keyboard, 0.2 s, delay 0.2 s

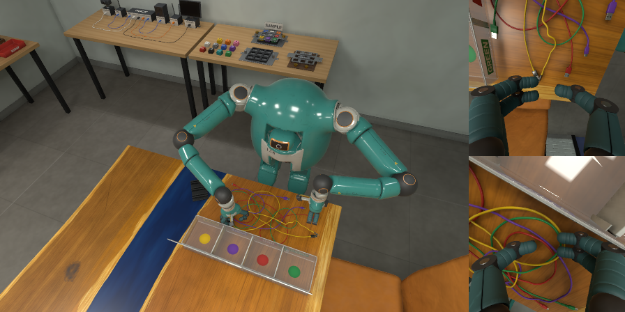R -41 1247 689, 20 98 3, -97 20 -14, 28, tips 0 -23 130, 12 22 130, -12 22 130. L 289 1143 649, -1 100 -1, 32 1 95, 22, tips 0 20 130, 12 -19 131, -12 -19 130. Base. Camera 2017, -3 75 66, 100 4 0

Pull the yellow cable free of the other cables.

R> f3 x1
